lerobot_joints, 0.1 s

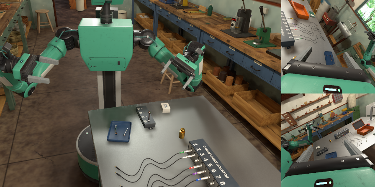R joints 61 28 -13 81 -70 87 -30, 674 -194 381, 7 98 -17, 97 -10 -20, 110. L joints 35 45 5 117 -99 83 21, 587 321 296, 64 -62 -46, -43 -78 46, 110. Torso joints 606. Camera 1544 65 792, -85 9 -51, 9 100 4
{"right_j1.pos": 61.1, "right_j2.pos": 28.1, "right_j3.pos": -13.1, "right_j4.pos": 80.9, "right_j5.pos": -69.5, "right_j6.pos": 87.2, "right_j7.pos": -30.4, "right_grip.pos": 100, "left_j1.pos": 34.6, "left_j2.pos": 45.1, "left_j3.pos": 5.2, "left_j4.pos": 117.2, "left_j5.pos": -99.0, "left_j6.pos": 83.1, "left_j7.pos": 21.3, "left_grip.pos": 100, "t1.pos": 606.1}

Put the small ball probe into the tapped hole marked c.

{"right_j1.pos": 61.1, "right_j2.pos": 28.1, "right_j3.pos": -13.1, "right_j4.pos": 80.9, "right_j5.pos": -69.5, "right_j6.pos": 87.2, "right_j7.pos": -30.4, "right_grip.pos": 100, "left_j1.pos": 40.2, "left_j2.pos": 45.3, "left_j3.pos": -6.6, "left_j4.pos": 119.0, "left_j5.pos": -105.4, "left_j6.pos": 81.5, "left_j7.pos": 28.1, "left_grip.pos": 100, "t1.pos": 605.6}
